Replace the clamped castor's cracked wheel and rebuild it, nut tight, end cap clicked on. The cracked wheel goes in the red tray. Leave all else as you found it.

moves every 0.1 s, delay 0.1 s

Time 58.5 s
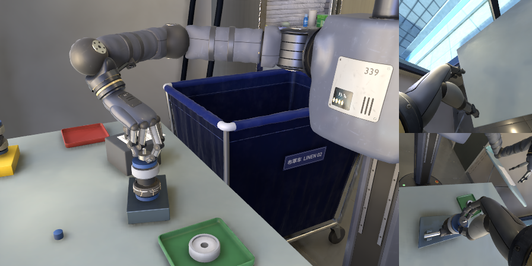C523 R469578416499600500585500447023t516527624i524566626m506565625r490543556l478542551e480532494 L554557306500600500585500552096t515512623i521394624m504394625r487393622l472396602e635561309

R502500501500554500500e513494546
R502499501500552499500t500501499
R501500499499548500500e513485530
R500500499499544500500
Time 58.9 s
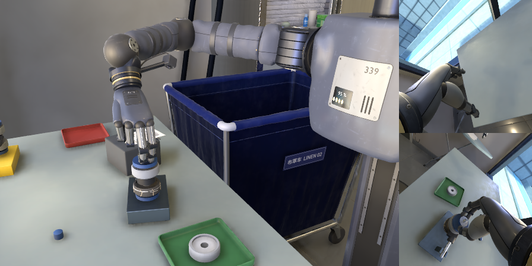C523 R469578417500600501517501401025t516526624i524567626m506566625r490543556l478542551e486528515 L554557306500600500585500552096t515512623i521394624m504394625r487393622l472396602e635560309

R501499499499541500500
R501500500500540500500t501501500e505485506
R500500500500540500500t501501500
R500499499500540500500i500501500e499485491
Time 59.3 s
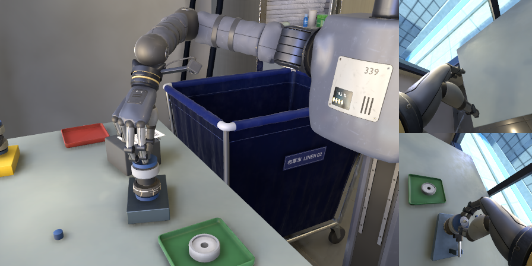C523 R469578417500600500466500406025t516527624i524567626m506566625r490543556l478542551e488523518 L554557306500600500585500552096t515512623i521394624m504394625r487393622l472396602e635560309

R500500499500541500500
R499500500500546500500t500501500e493486476
R499500500500550500500
R499499499500553501500r500499501l500499501
